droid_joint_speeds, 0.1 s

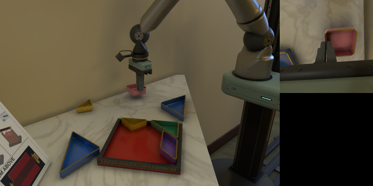R joints 22 35 -15 107 14 40 -34, 455 -276 53, 0 1 -100, -19 -98 -1, 2. Torso joints 493. Camera 1093 437 449, -61 -68 -40, -74 67 -1

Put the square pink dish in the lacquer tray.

[-0.37, -0.20, -0.07, -0.10, -0.15, 0.28, 0.39, 1.00, -0.002]
